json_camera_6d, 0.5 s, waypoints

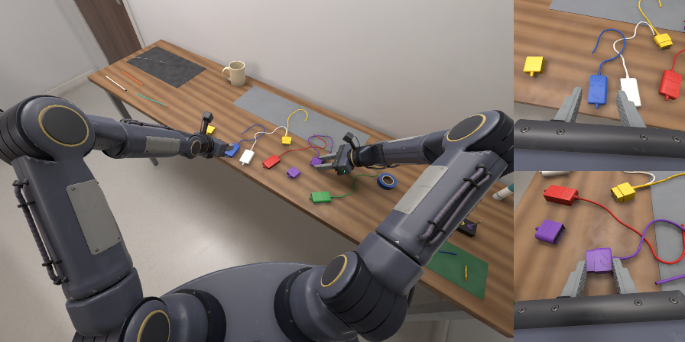R 247 -31 863, -67 11 73, 44 -74 51, 37. L -120 -99 824, 35 -12 93, 87 41 -28, 50. Camera 709, 0 -57 -82
{"right": {"position": [0.247, -0.031, 0.863], "rotation": [-0.598, -0.665, -0.447, 0.437, -0.738, 0.514], "gripper": 0.037}, "left": {"position": [-0.120, -0.099, 0.824], "rotation": [0.347, -0.905, -0.245, 0.868, 0.409, -0.280], "gripper": 0.050}}

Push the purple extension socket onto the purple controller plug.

{"right": {"position": [0.248, -0.031, 0.863], "rotation": [-0.599, -0.666, -0.445, 0.438, -0.737, 0.515], "gripper": 0.050}, "left": {"position": [-0.120, -0.099, 0.824], "rotation": [0.346, -0.905, -0.246, 0.868, 0.409, -0.281], "gripper": 0.050}}
